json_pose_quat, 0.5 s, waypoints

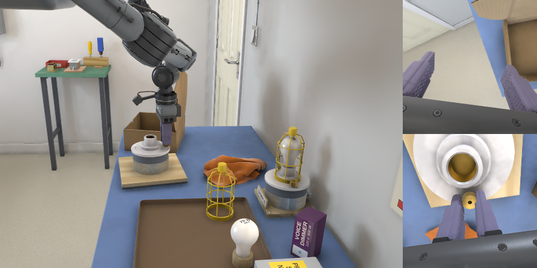R 340 73 116, 0 0 -100, -18 98 0, 19. L 325 523 308, 43 9 -90, -48 -82 -31, 94. Base. Camera 336 -1039 549, 10 93 -35, 100 -10 3
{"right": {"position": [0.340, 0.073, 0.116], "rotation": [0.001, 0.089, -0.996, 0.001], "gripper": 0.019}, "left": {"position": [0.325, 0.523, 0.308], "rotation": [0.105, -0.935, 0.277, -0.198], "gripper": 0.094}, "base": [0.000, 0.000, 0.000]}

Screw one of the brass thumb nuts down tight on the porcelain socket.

{"right": {"position": [0.341, 0.073, 0.118], "rotation": [0.001, 0.194, -0.981, 0.001], "gripper": 0.034}, "left": {"position": [0.325, 0.523, 0.309]}, "base": [0.000, 0.000, 0.001]}
